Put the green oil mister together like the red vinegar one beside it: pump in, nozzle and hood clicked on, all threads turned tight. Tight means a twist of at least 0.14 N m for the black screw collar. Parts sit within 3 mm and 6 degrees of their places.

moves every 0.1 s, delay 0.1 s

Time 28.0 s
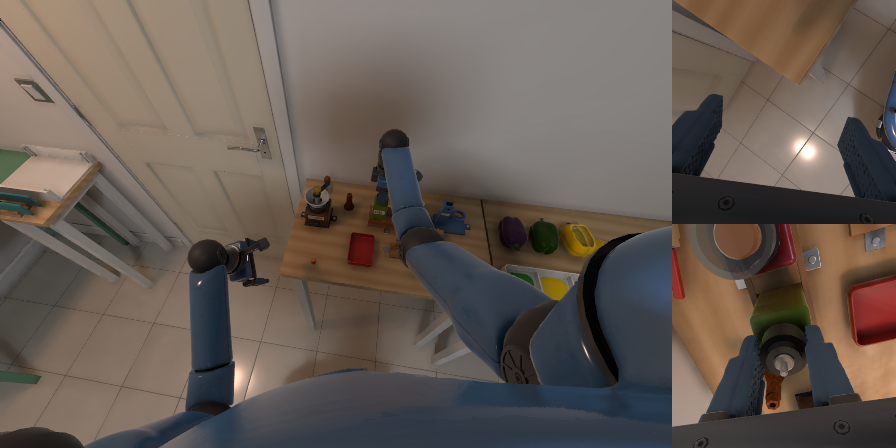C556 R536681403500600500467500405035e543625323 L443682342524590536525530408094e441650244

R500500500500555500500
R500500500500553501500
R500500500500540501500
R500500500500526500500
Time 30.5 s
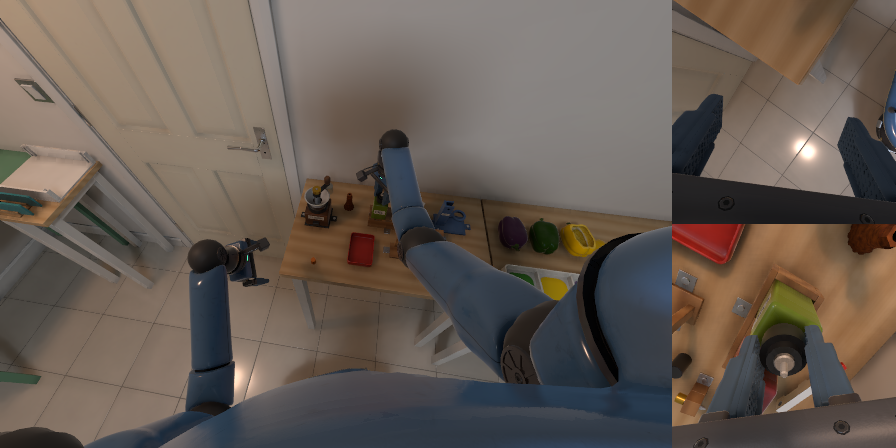C556 R536681402500600500451500587035e543625323 L443682342524590536525530408094e442650244

R500500500501518500500
R500500500501518500500
R500500500500518500500
R500500500500517500500
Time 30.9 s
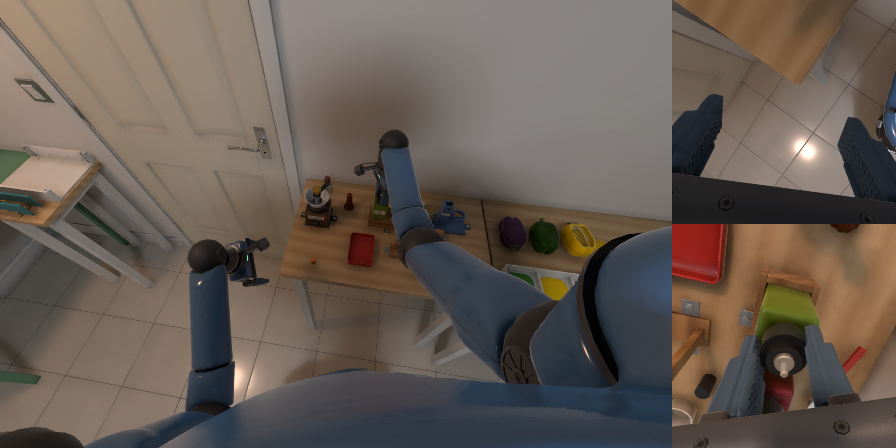C556 R536681402500600500477500597035e543625323 L443682342524590536525530408094e441650244

R500500500500510500500
hold
hold
R501501500501500500521
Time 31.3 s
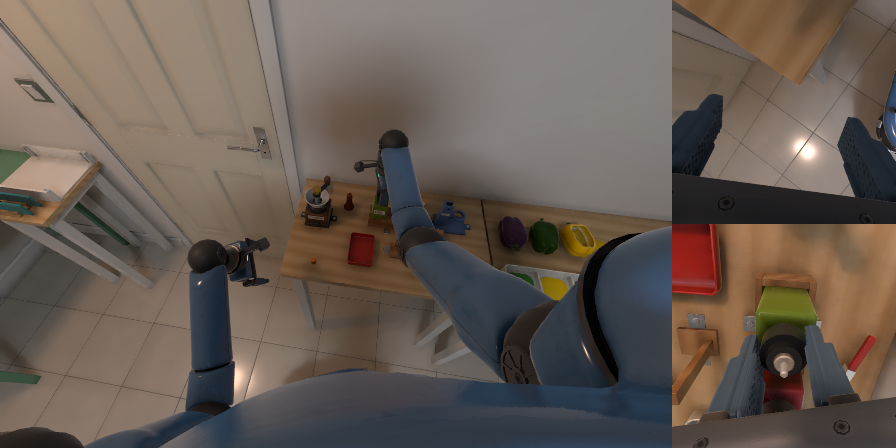C556 R536681402500600500489500599035e543624323 L443682342524590536525530408094e442650244

hold
hold
R500501500500500500500
R500501500
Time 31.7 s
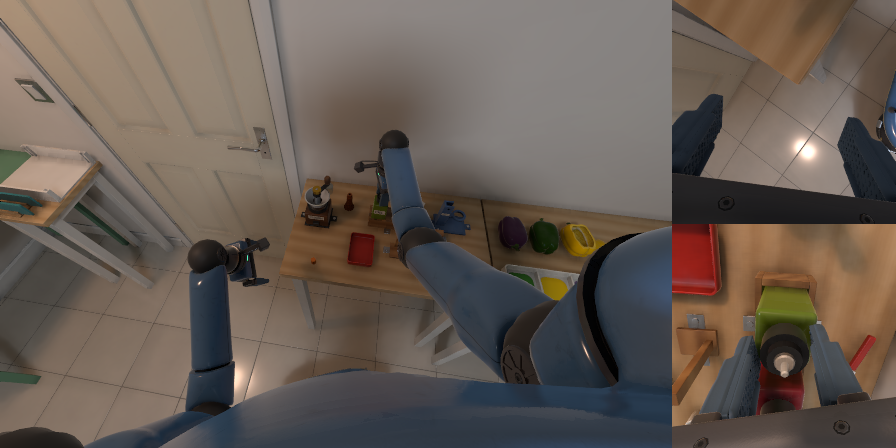C556 R536681403500600500489500599049e543625323 L443682342524590536525530408094e442650244

hold
hold
hold
hold
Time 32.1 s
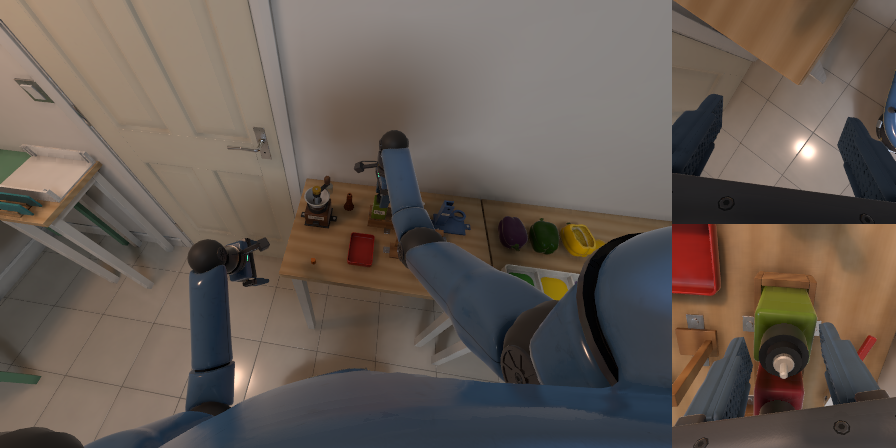C556 R536681402500600500489500599056e543625323 L443682342524590536525530408094e441650244

R500500500500500500474
hold
hold
hold
hold
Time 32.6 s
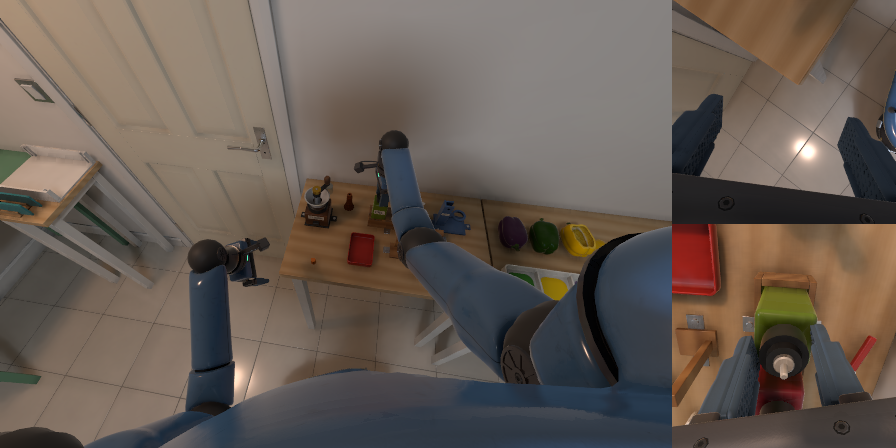C556 R536682402500600500489500599036e543625323 L443682342524590536525530408094e441650244

hold
R500499500500502500500
R500499500500508500490
R500499500500514500500
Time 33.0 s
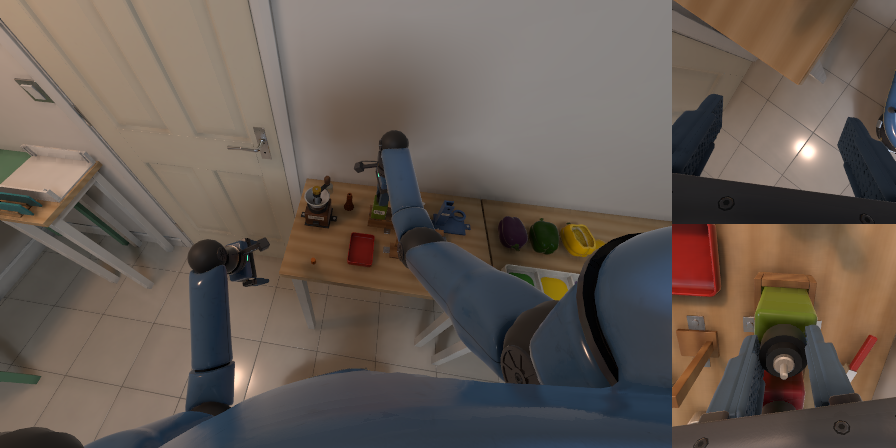C556 R536681402500600500492500600035e543625323 L443682342524590536525530408094e441650244

R500499500500518500500
R500499500500519500500
R500499500500518500500
R500499500500518500500
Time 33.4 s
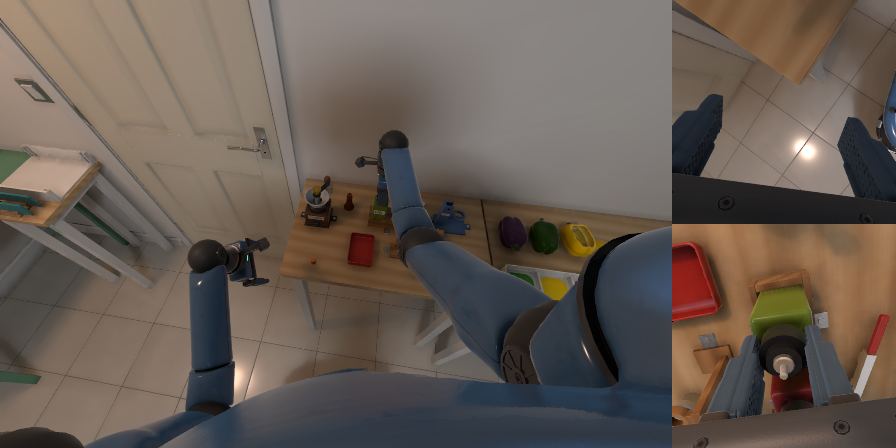C556 R536682402500600500518500598035e543625323 L443682342524590536525530408094e441650244

R500499500500519500500
R500499500500518500500
R500499500500514500500
R500499500500509500500
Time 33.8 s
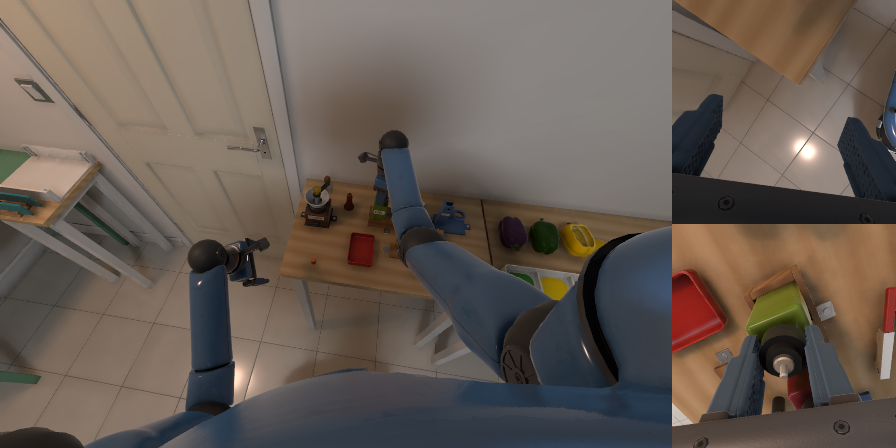C556 R536682402500600500543500590035e543625323 L443682342524590536525530408094e441650244

R500499500500507500500
R500499500500507500500
R500499500500507500500
R500499500500507500500
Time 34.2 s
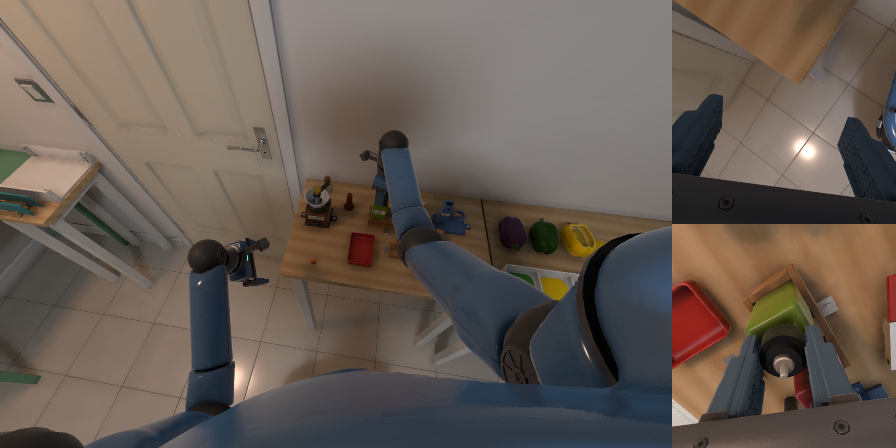C556 R536682403500600500552500586035e543624323 L443682342524590536525530408094e441650244

R500499500501507500500
R500499500501507500500
R501499500500507500500
R501499500500507500500
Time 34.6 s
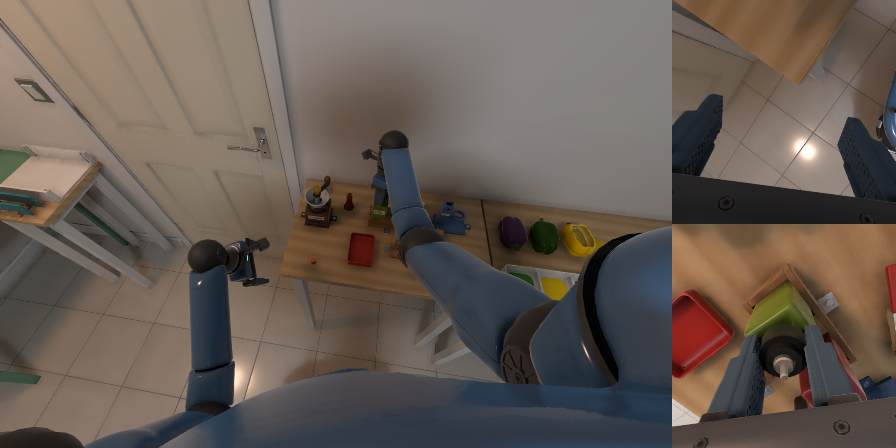C556 R536682403500600500560500580035e543625323 L443682342524590536525530408094e441650244

R500499500500506500500
R500500500500500500500
hold
hold
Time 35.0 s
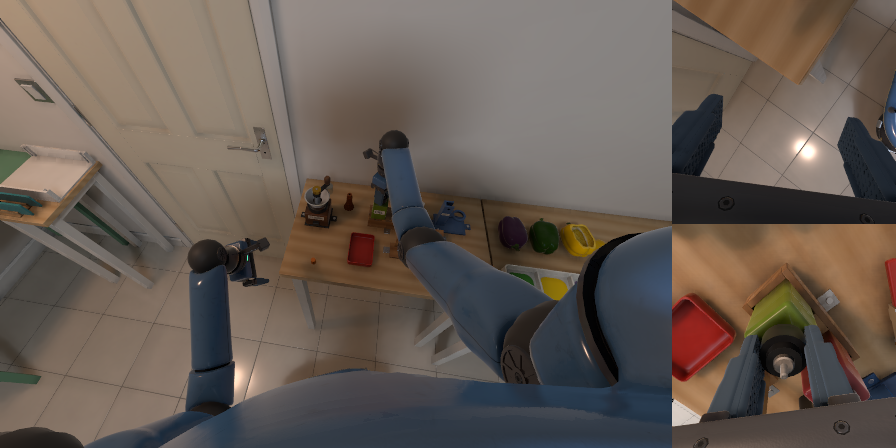C556 R536682403500600500562500578034e543625323 L443682342524590536525530408094e441650244

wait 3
R500500500500504500500
R500500500500508500500
R500500500500510500500
R500500500500499500500
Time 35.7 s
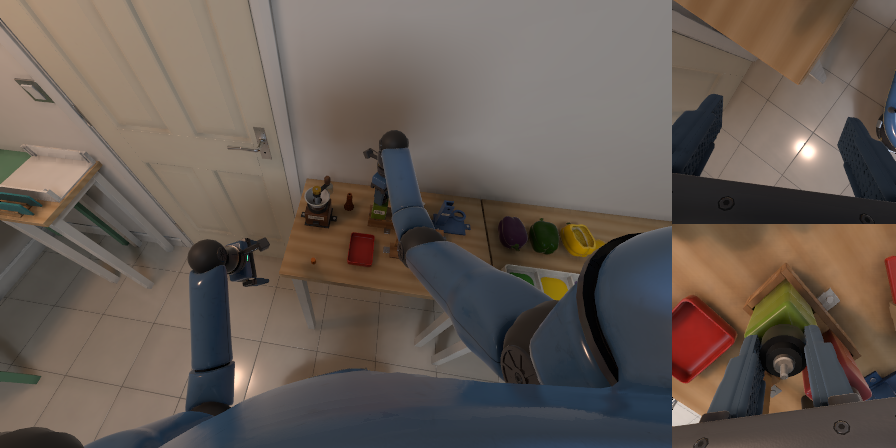C556 R536682403500600500565500576034e543624323 L443682342524590536525530408094e442650244

hold
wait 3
R500500499500500500522
R500501500
hold
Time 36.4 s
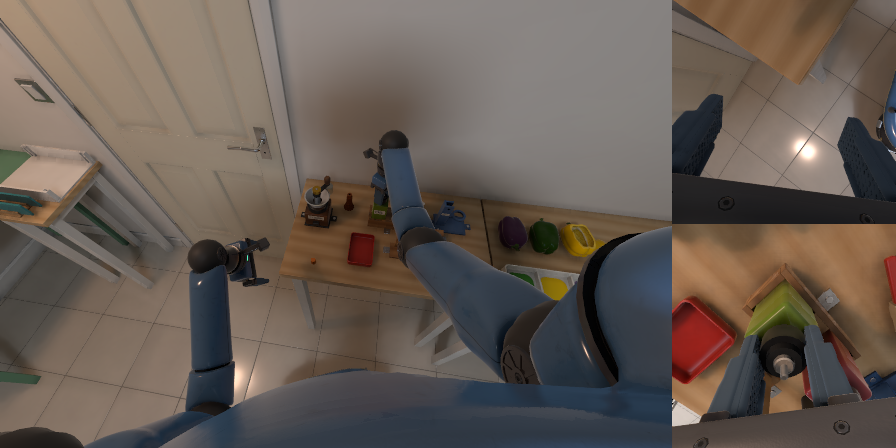C556 R536682403500600500564500577034e543625323 L443682342524590536525530408094e442650244

hold
hold
R500500500
hold
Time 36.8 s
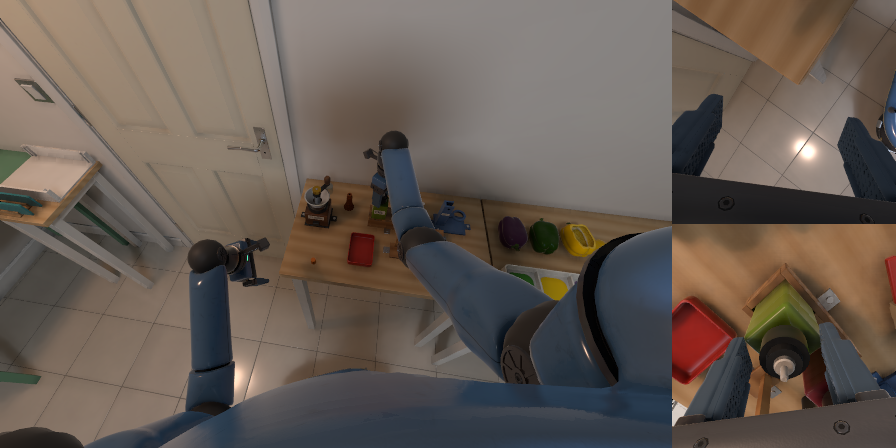C556 R536682403500600500564500577056e543625323 L443682342524590536525530408094e441650244

hold
hold
hold
R500490500
R499479500501500501500
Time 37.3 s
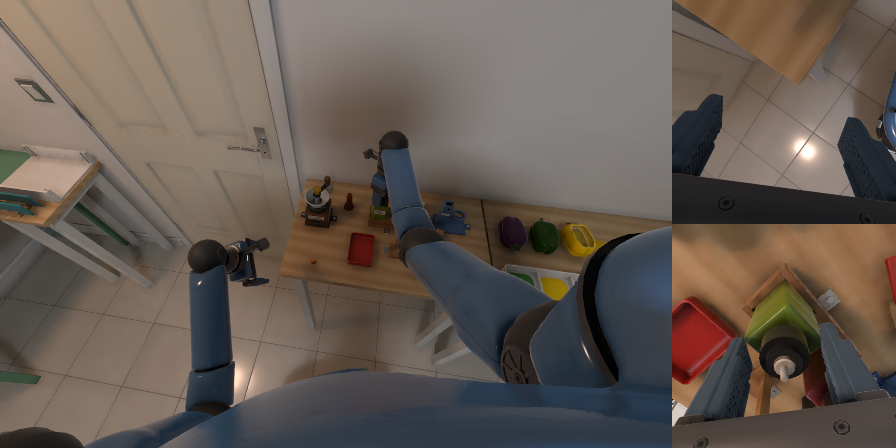C556 R536682403500600500564500577056e543625323 L443682342524590536525530408094e441650244

R496468498504502502500
R493463495506503503500
R486468490507501504500
R479478486507500505500
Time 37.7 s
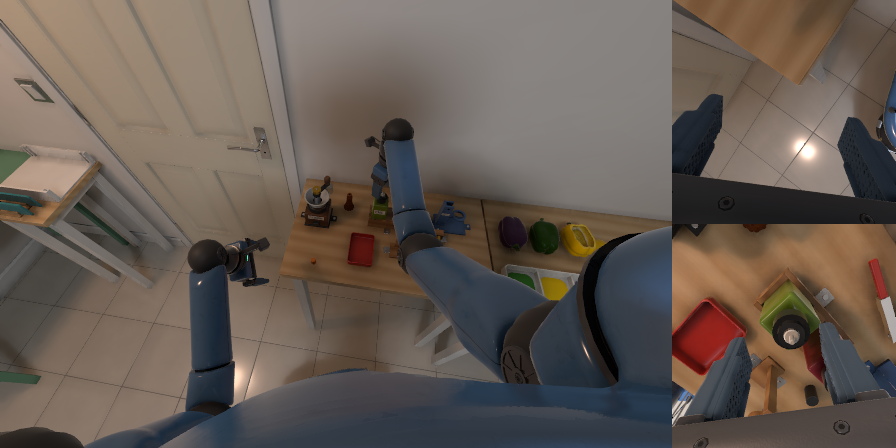C556 R534667401496600507566497575056e543627320 L443682342524590536525530408094e441650244

R471495480507499506500
R465510476509499507500
R461521474510499509500
R460526473510498510500
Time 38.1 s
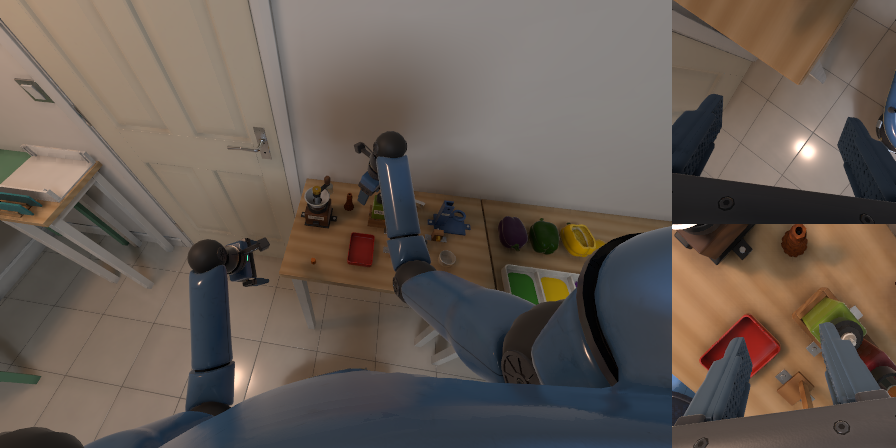C556 R520667392487597520566494575056e541636309 L443682342524590536525530408094e442650244

R460527472510498511500
R459527471510498513500
R459527471509497513500
R459527472507496513500
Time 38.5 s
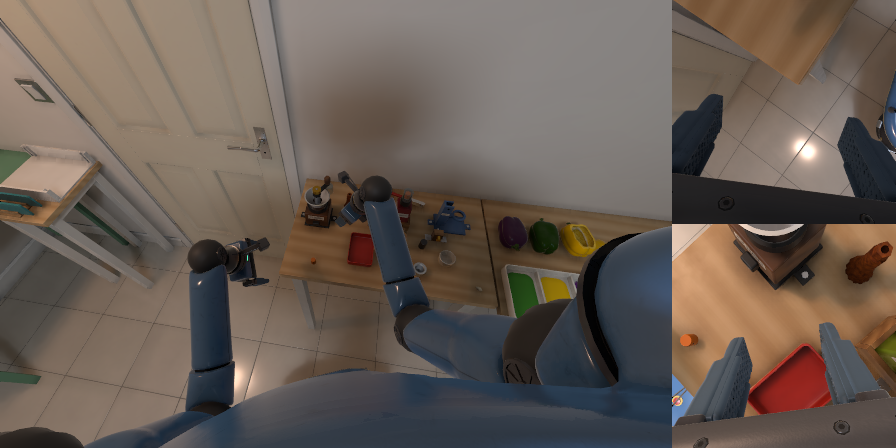C556 R502679380469589533565494576056e541645288 L443682342524590536525530408094e441650244

R460526472506495513500
R461526471505494512500
R464524473503494509500
R470521477502494506500
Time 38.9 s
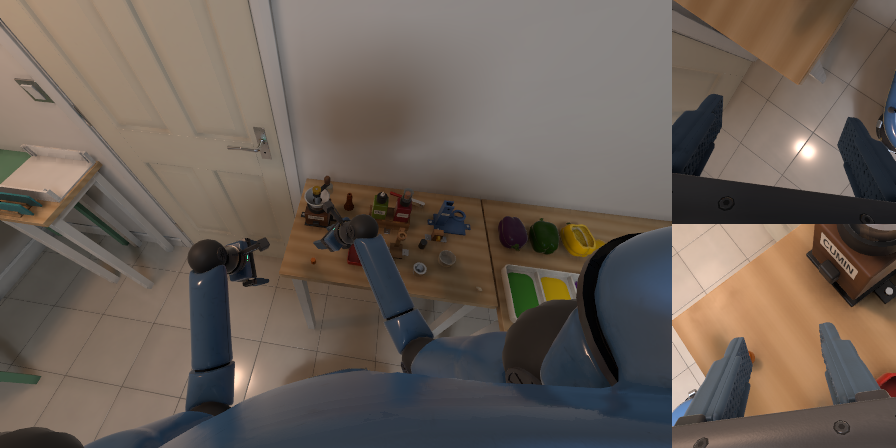C556 R485691367452579537559499580056e543649273 L443682342524590536525530408094e441650244

R478516483501494503500
R485511488500495501500
R492505494
hold
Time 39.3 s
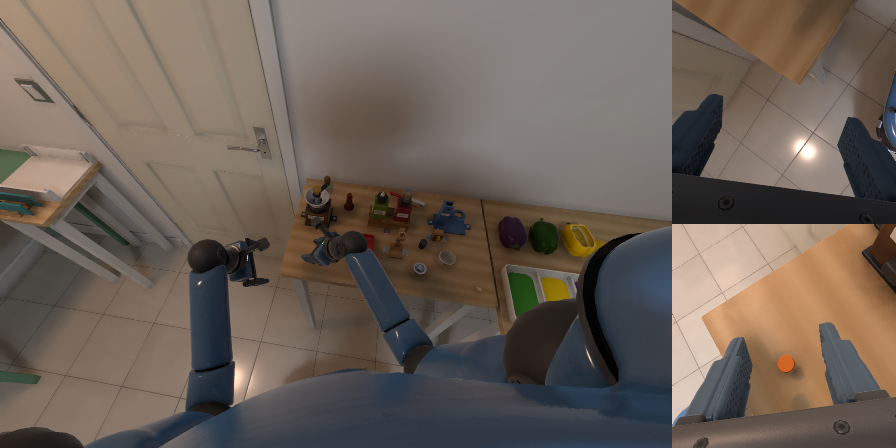C556 R476697360446577534553500585056e544650269 L443682342524590536525530408094e442650244

hold
R501511499500500500478
R500521498
R500526498
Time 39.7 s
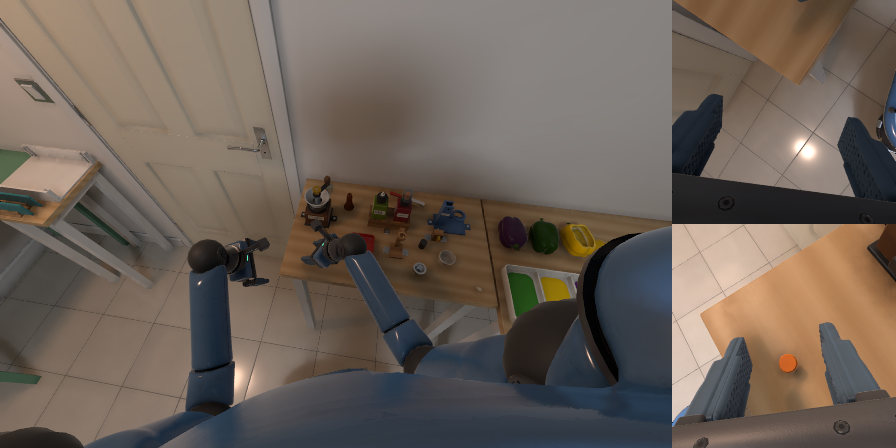C556 R476700360446577534553500585056e544650269 L443682342524590536525530408094e441650244

R500524499
R500516500
R500507500500500500476
R500503500
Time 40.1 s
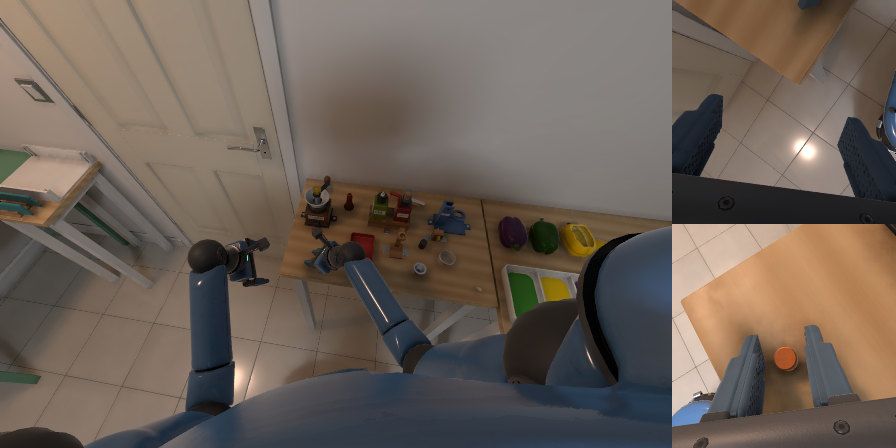C556 R476709360446577534553500585027e543650269 L443682342524590536525530408094e442650244

hold
hold
R500502500500500500500
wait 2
R502494501
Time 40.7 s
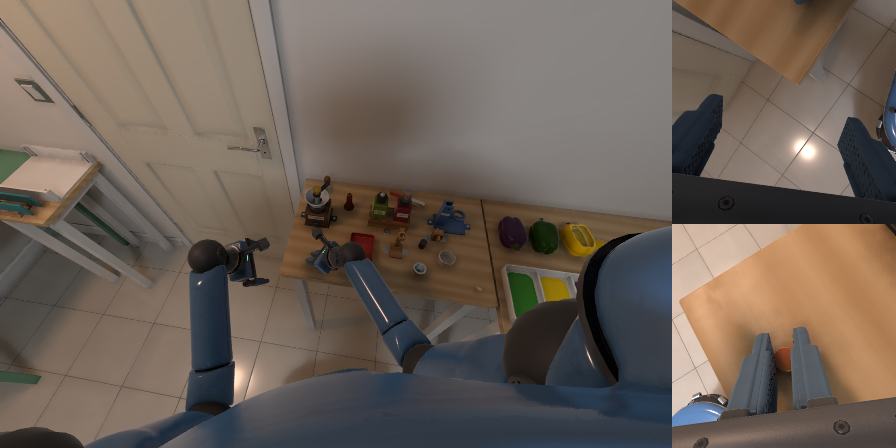C556 R476709360446577534553500585017e543650270 L443682342524590536525530408094e441650245

R505485503500501500500
R514477510500503500500
R523474517500504500500
R531472523500504500500
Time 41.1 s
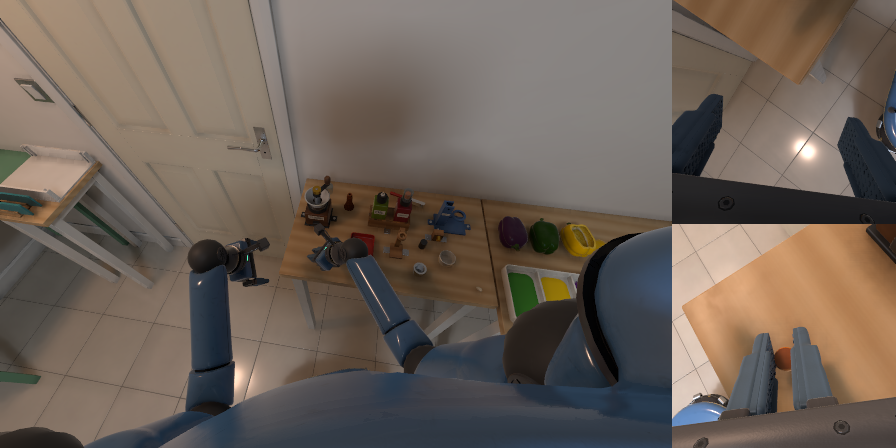C556 R479703362446577535555500584017e544650269 L443682342524590536525530408094e442650244

R536471528500505499500
R538472530500506499500
R539473530500505500500
R539472530500504500500
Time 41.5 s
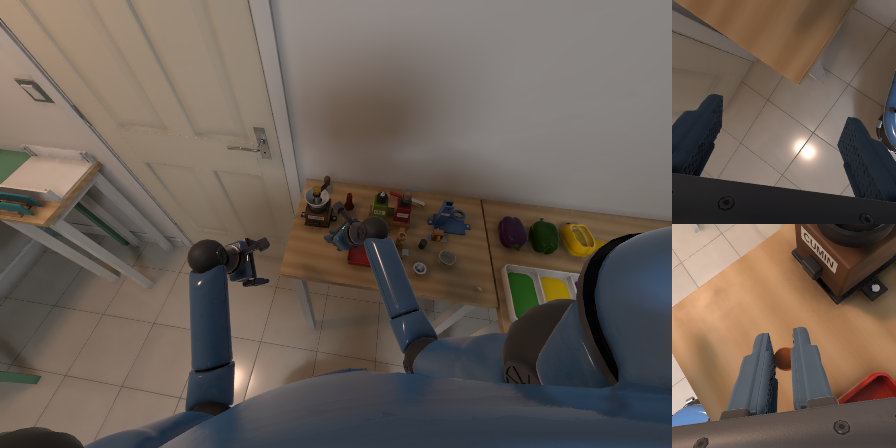C556 R494691373449577539561500579017e544649273 L443682342524590536525530408094e441650244

R539473529500504499500
R539473530500505499500
R539472530500504500500
R538473529500504500500
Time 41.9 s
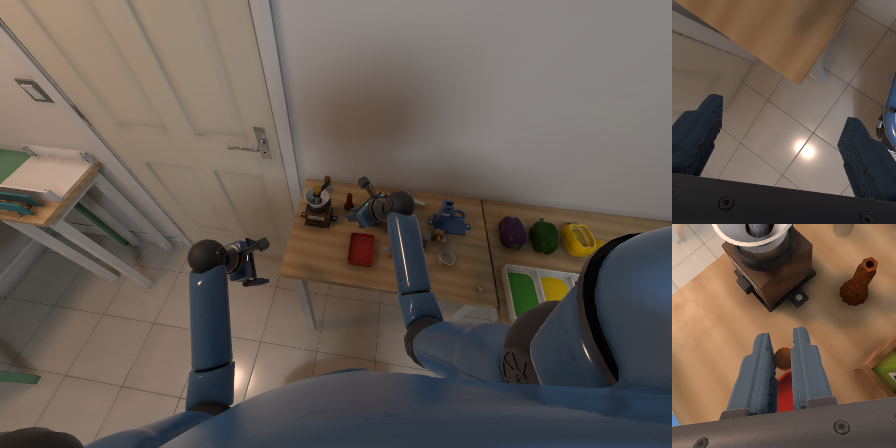C556 R511679387452577542566499575017e546647283 L443682342524590536525530408094e441650244

R538474529500504500500
R535478526500505500500
R530484523501505500500
R522493517501504500500
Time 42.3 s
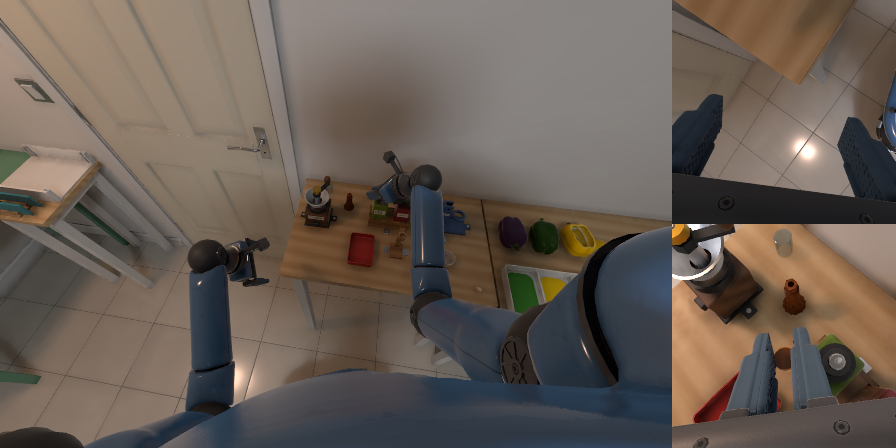C556 R528668399455577545570500571017e550643295 L443682342524590536525530408094e441650244

R514499510
R506501505500501500500
R501500501
hold
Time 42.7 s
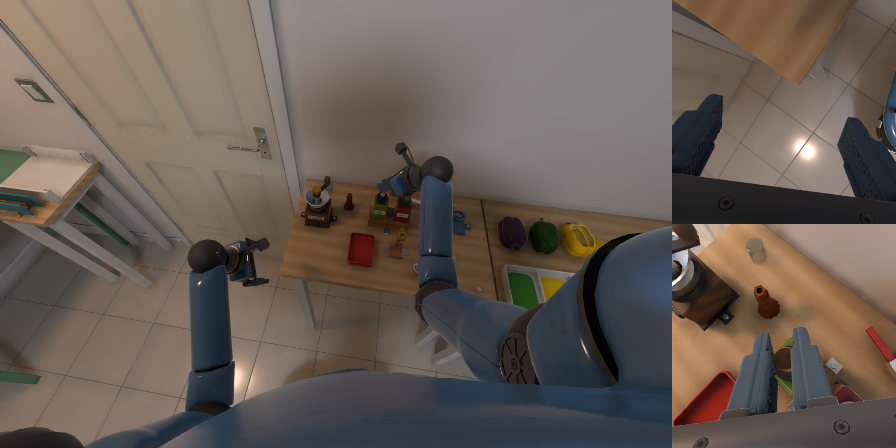C556 R534667405456576547573500568017e552641300 L443682342524590536525530408094e441650244

hold
hold
hold
R500502500
R500503500
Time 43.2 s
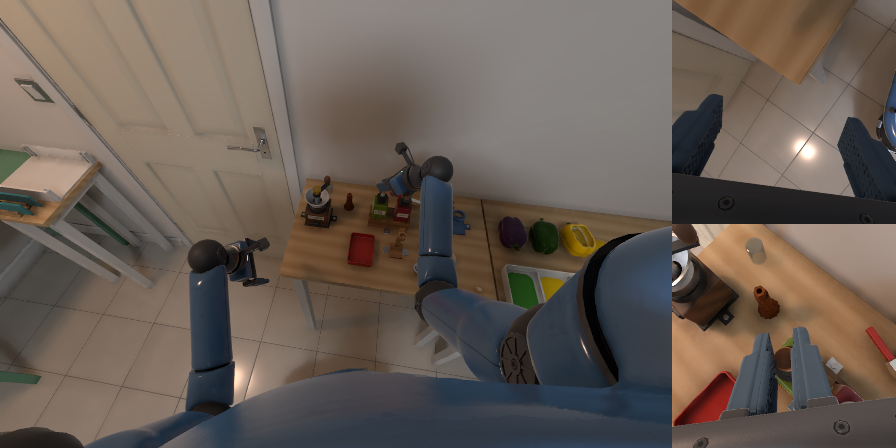C556 R534667405456576547573500568017e552641300 L443682342524590536525530408094e441650244

R500504500500501500500
R501505500
R500506499
R500505499
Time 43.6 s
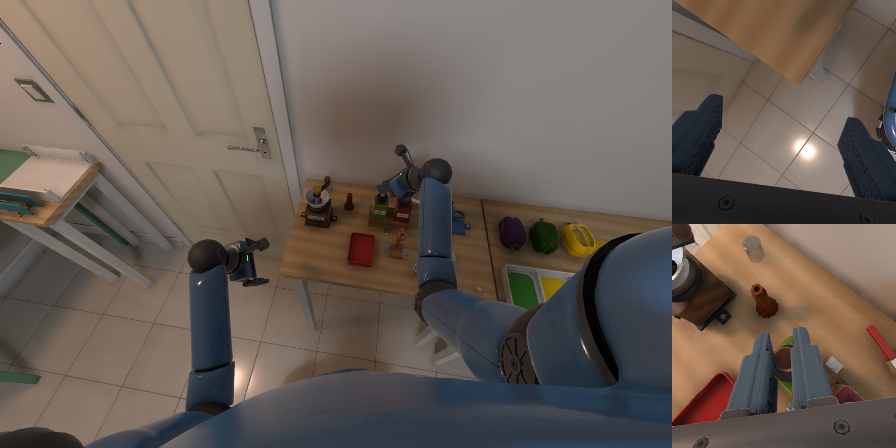C556 R534669405457576548574500568017e552641299 L443682342524590536525530408094e442650244

R500503500
R500503500
hold
hold
R500506500
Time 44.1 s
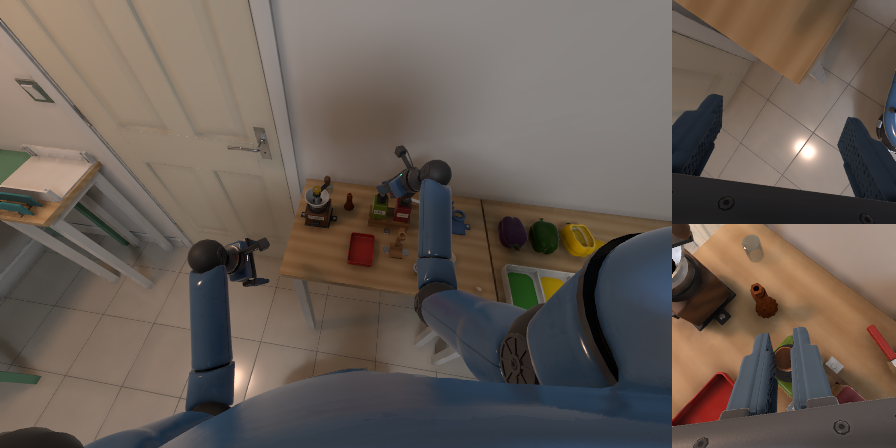C556 R534669405457576548574499568017e552641299 L443682342524590536525530408094e442650245

R500509500
R500512499
R500514499
R500517500
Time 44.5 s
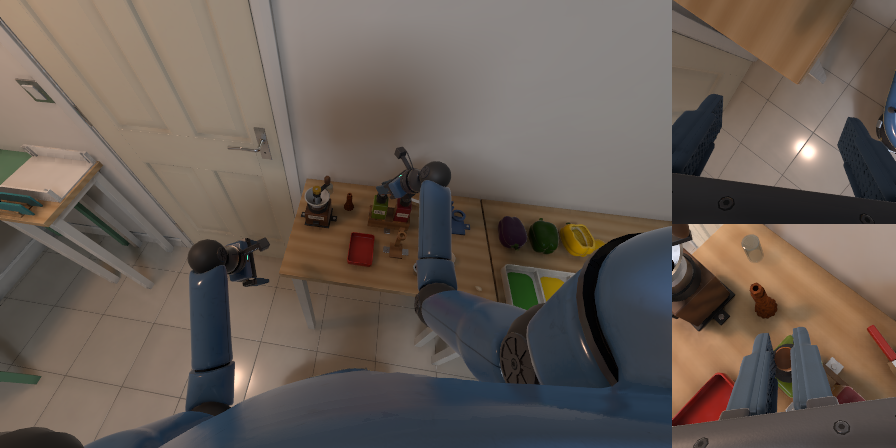C556 R535670406456575549574499567017e552642300 L443682342524590536525531408094e442650245

R500520500
R500522500
R500522499
R500521499
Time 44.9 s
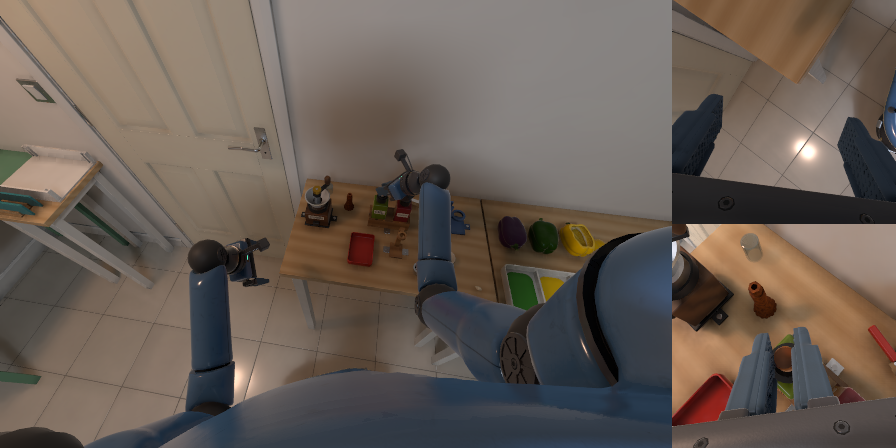C556 R535672406456575550574499568018e552642300 L443682342524590536525531408094e442650246

R500519500
R500512500
R500505500
R500500500
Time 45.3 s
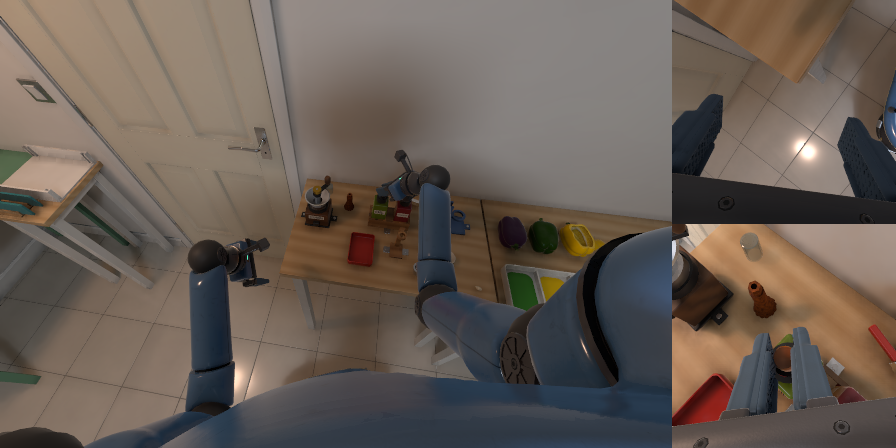C556 R535672406456575549574499567017e552642299 L443682342524590536525530408094e442650245

R500495499
R500493499
R500493499
R500496499
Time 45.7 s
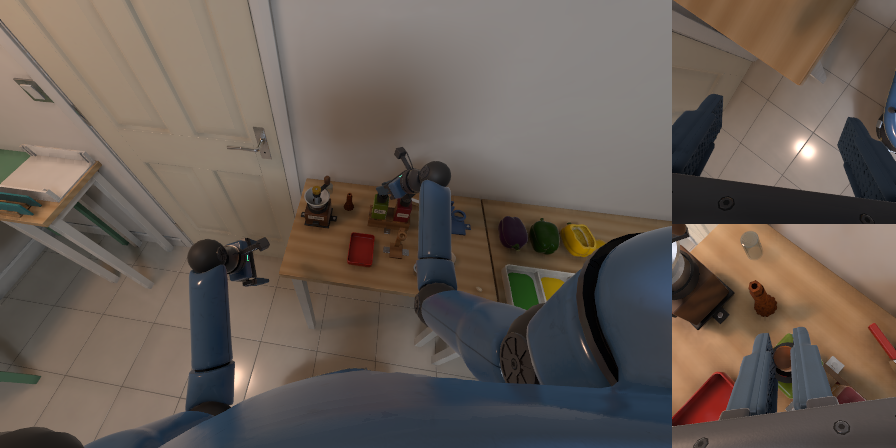C556 R534671404457576548574500568017e552642298 L443682342524590536525530408094e441650244

hold
hold
R500500500
hold
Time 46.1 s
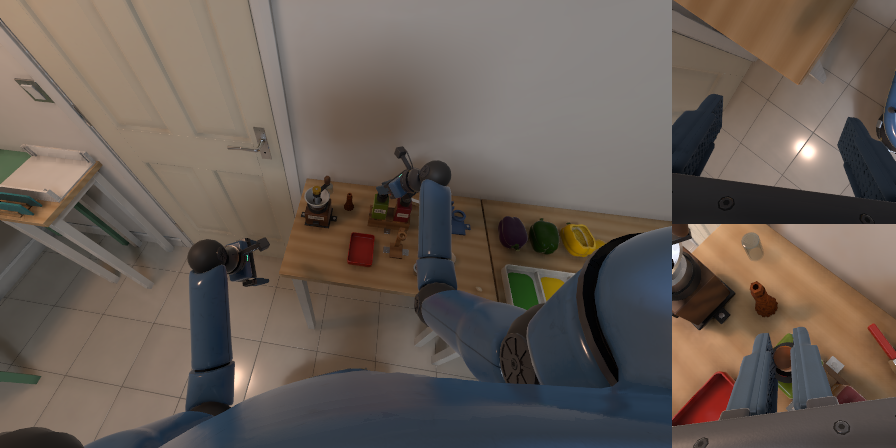C556 R534670405457576548574500568017e552641299 L443682342524590536525530408094e441650244

hold
hold
R500501499
R500503500500500500539
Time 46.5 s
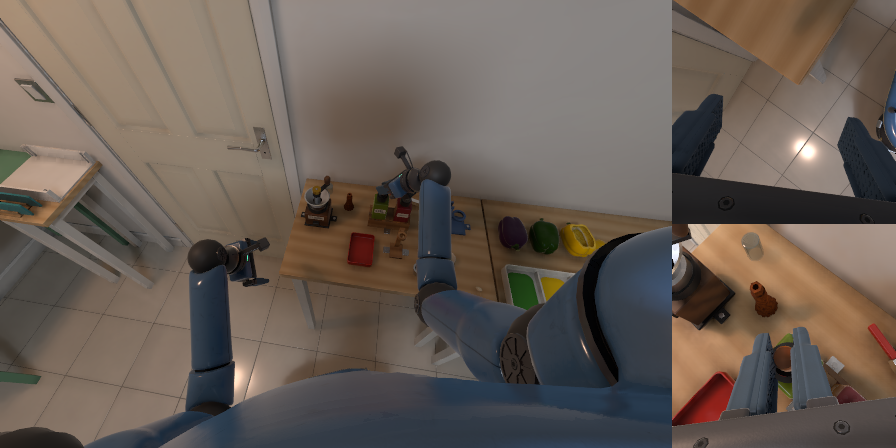C556 R534670405457576548574500568017e552641299 L443682342524590536525530408094e441650244

R500503500
hold
hold
R500500499
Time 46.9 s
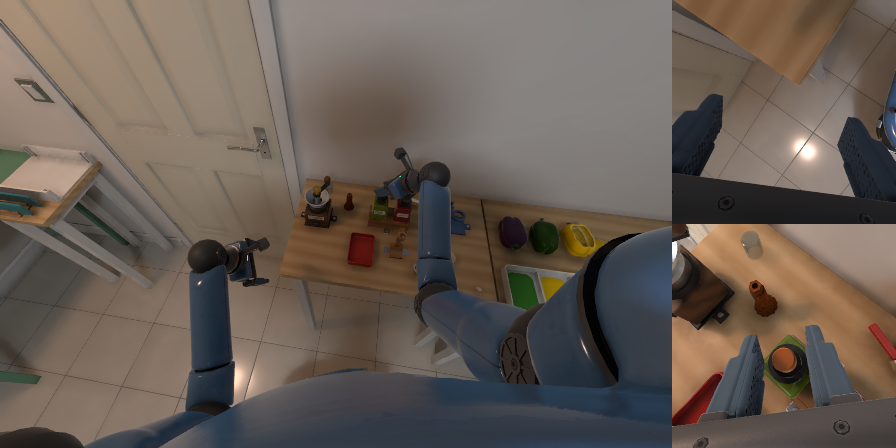C556 R534671405457576548574500568043e552641299 L443682342524590536525530408094e441650244

hold
hold
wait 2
R501492498 L494496505499499497500
R502484494 L487491511497499494462
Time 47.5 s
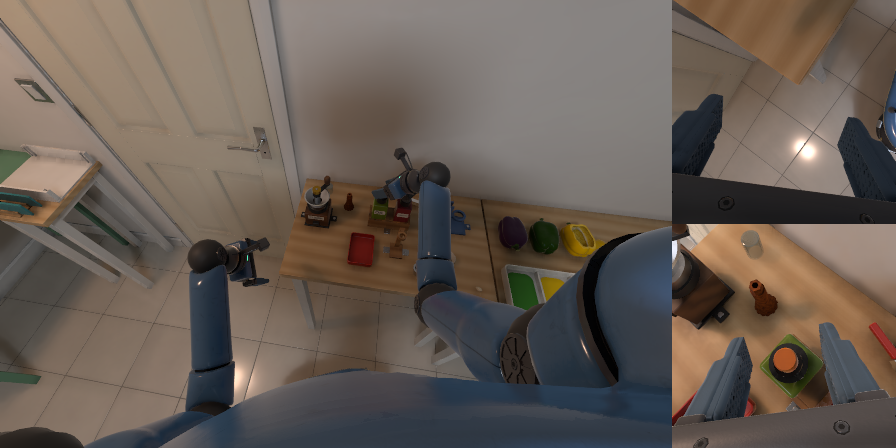C556 R534671405457576548574500568056e552642298 L443682342524590536525530408094e441650244

R506483484499502499500 L479486518494500489500
R509484473499505499500 L474482523493500484500
R513485462499507499500 L469477528492501479500
R516487454499508499500 L467475529493502477500
